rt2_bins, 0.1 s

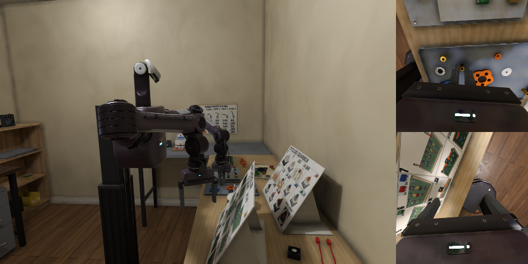R 334 -280 165, 0 0 -100, -92 -40 0, 110. L 412 279 25, 0 0 -100, 99 -14 0, 11. Base. Camera 430 -1085 545, -11 98 -15, 99 11 -3

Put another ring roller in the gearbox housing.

0 128 128 128 128 128 128 0 128 128 132 128 128 128 255 128 128 128
